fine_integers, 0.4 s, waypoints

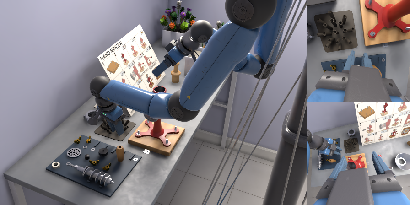R 411 -37 295, 64 1 -77, 0 -100 0, 78. L 517 126 75, -11 -23 -97, -95 32 4, 26. Base. Camera -55 1015 901, 35 -75 -55, -90 -43 1
41081,-3719,29457,-29469,-35,-10716,7770,51711,12633,7473,17038,-23540,1795,2583,0,0,0

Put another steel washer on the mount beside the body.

41065,-3727,29464,-29493,-24,-10702,7770,57662,18773,6437,23198,-19545,1698,2583,-1,1,0
